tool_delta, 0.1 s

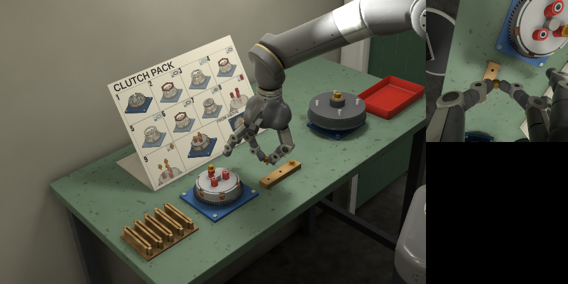R 78 810 1159, -5 100 4, -87 -7 50, 8, tips 0 -18 175, 30 97 175, 0 13 177, -30 100 174. Base. Camera 897, -4 55 84, 100 7 0

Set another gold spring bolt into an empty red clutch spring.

R540528475501503459493t500506498i500498501m500491497r500497501 B500500500
